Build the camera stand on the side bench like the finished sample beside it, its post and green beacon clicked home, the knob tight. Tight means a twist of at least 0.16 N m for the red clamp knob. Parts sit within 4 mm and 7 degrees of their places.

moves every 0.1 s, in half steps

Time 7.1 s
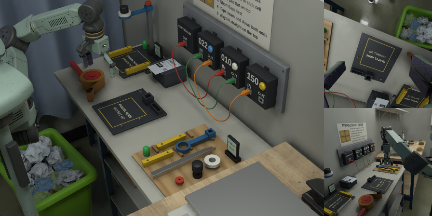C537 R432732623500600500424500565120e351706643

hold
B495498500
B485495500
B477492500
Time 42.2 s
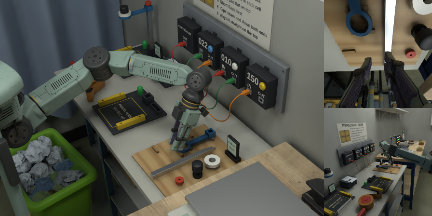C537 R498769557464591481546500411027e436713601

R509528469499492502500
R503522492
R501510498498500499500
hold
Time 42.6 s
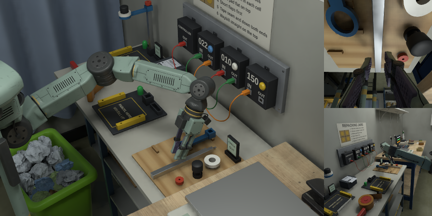C537 R500773553463591479550500413027e438715600

hold
R500508500500500500500
R498520499
R498536499
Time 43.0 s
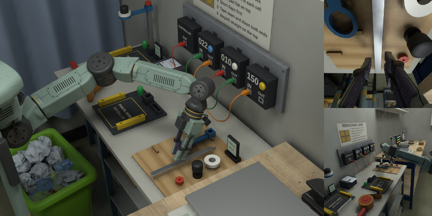C537 R499775553463591479549500413027e439716600

R500546500
R500542500
R500530500
R500514500
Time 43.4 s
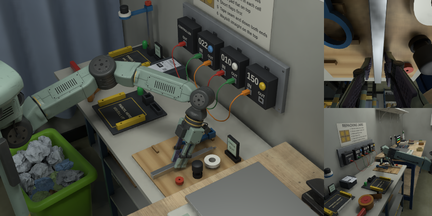C537 R499783553463591479550500413027e439720601

hold
hold
R500500500500500500481
hold
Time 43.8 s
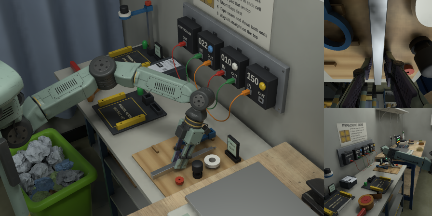C537 R499784553463591479550500413025e439720601

hold
hold
hold
hold
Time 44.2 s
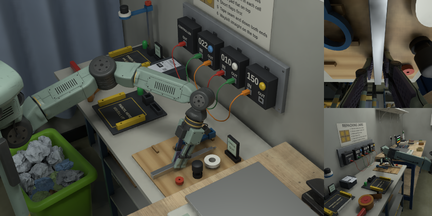C537 R499784553463591479550500413020e439720601

R500496500
R500484500e497484497
R498468506501500498500
R491448525506500489500
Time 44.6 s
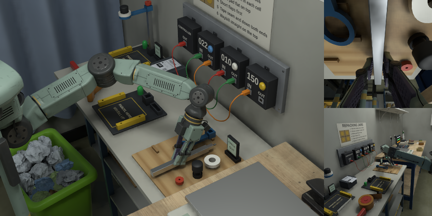C537 R499780553464591480549500413019e439718601

R485436548511500481500
R479440567516500474500e436448562
R476454576517500470500e430470573
R476468576517500470500e429494577
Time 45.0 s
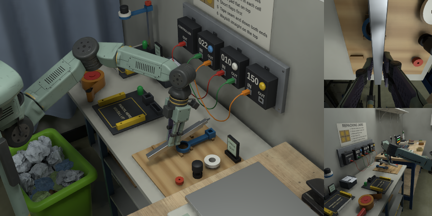C537 R494769568484598491550500413019e426708613

R477472577517500470500e431504571
R477474577517502470500e432514567
R477474577517502470500e426506561
R475472578518500468500e420500555
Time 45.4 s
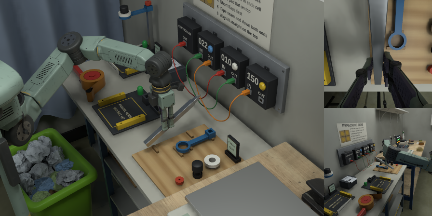C537 R489763584507600504549500413019e410709627

R476472576518500468500e421510551
R476474574517500470500e420512546
R477474579517500470500e414502540
R475472578518500468500e408498533
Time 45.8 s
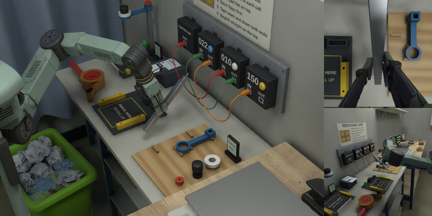C537 R484757600530594516549499413019e392710637

R475474578519500469500
R476478576519500469500
R476480574517502470500
R475484578518502468500
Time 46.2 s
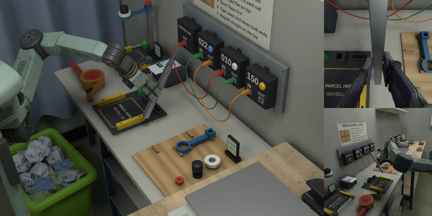C537 R479753614548584526548500412019e372712642

R477486579516500467500
R476488576516500467500
R476488576518500468500
R476490576518500468500
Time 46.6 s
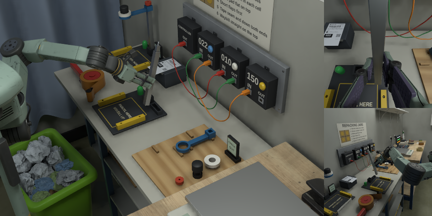C537 R473750633568563537548500412019e351721645

R476492576518500468500
R476494570516500472500
R479498560513500475500
R486510540508500482500
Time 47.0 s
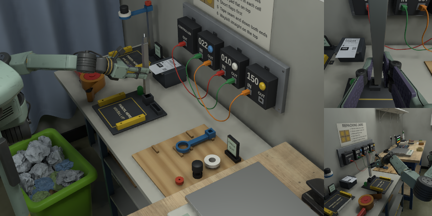C537 R469749646579545542547500412019e335735643

R493522519505500491500
R498516506
hold
hold
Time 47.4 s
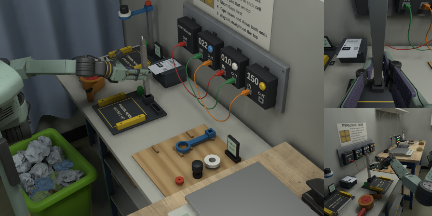C537 R468752648580542543547500412019e332740642

R500500500
R500504500
R502510501
R502512501
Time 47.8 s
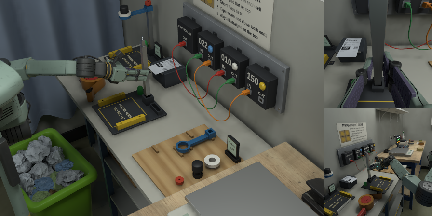C537 R468753648580542543547500412019e332741642

R500512500
R500510500
R500510500
R500510500
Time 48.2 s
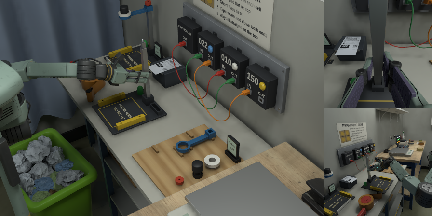C537 R468756648580542543547500412019e333743642

R498510499
R500512500
R500512500
R500512500e498502499
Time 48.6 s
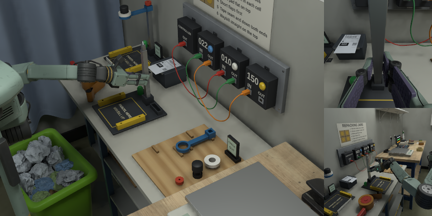C537 R468758648580542543547500412019e332745642

R500510500
R500510500
R500510500
R500512500
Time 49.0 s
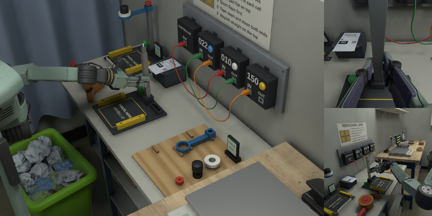C537 R468760648580542543547500412019e332746642

R498510499
R498510499
R500510500
R500512500
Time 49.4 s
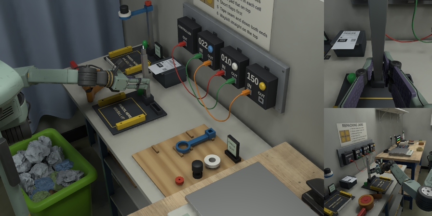C537 R468763648580542543547500412019e332748642

R500512500
R500514500500500500500
R500518500
R502524501
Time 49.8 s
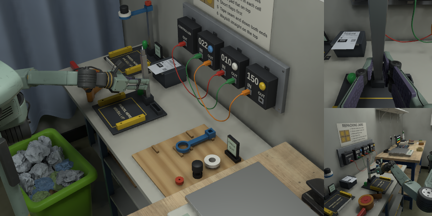C537 R468763647581540543547501412019e332750642

R501528503
R503532503
R502534501
R502540501
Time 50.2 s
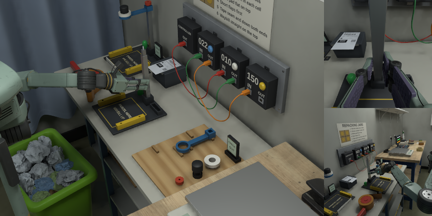C537 R468764648581538544547500412020e331753641

R501504503499500502500
hold
hold
hold
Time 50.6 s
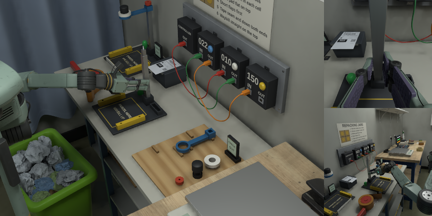C537 R468764648581538543547500412019e331754641

hold
hold
R502496501501500498500
R500492500502500494500
R500492500505500493500
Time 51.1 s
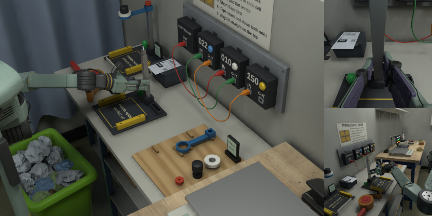C537 R468764648582538544547500412019e331754641

hold
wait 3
R498498499500500500500
hold
hold
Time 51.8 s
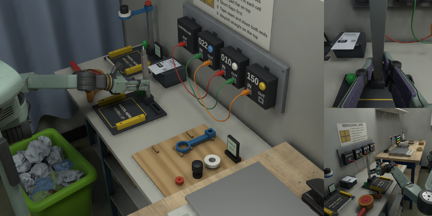C537 R468764648582537544547500412019e331755641

hold
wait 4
R500500500500500500510
R500500500500500500507
hold
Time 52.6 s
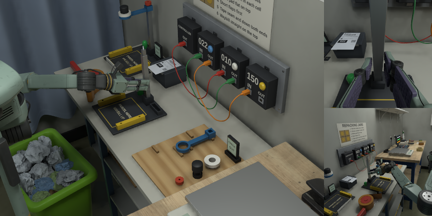C537 R468764648582537544547500412027e331755641

hold
R498498499501500498500
R491482495502500494500
R481464489
